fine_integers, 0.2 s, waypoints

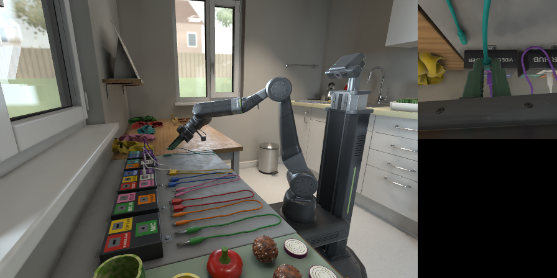R 616 -290 811, 74 -5 -67, 0 100 -7, 10. Base. Camera 713 714 1103, -27 -93 -25, -96 28 -2
61627,-28961,81140,-407,23032,-826,972,0,0,0

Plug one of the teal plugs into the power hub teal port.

59930,-28388,84726,-3803,22958,-2249,0,-3,2,0
